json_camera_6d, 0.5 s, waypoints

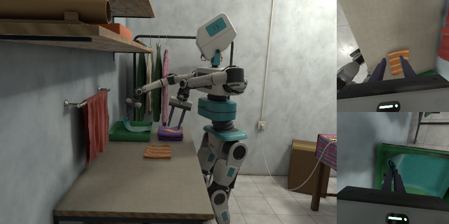R -350 57 2257, -39 90 18, 92 38 8, 8. L 32 79 1555, -27 91 31, -96 -27 -3, 50. Base. Camera 1349, 3 -98 -20
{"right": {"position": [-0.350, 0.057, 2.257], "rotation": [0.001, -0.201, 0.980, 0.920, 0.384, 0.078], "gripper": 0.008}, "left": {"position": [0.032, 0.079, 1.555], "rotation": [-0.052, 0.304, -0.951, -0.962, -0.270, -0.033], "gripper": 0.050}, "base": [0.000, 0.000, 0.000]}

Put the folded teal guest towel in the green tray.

{"right": {"position": [-0.406, 0.123, 2.276], "rotation": [0.006, -0.201, 0.980, 0.877, 0.471, 0.091], "gripper": 0.005}, "left": {"position": [0.032, 0.079, 1.555], "rotation": [-0.053, 0.303, -0.951, -0.962, -0.270, -0.033], "gripper": 0.050}, "base": [0.000, 0.000, 0.000]}
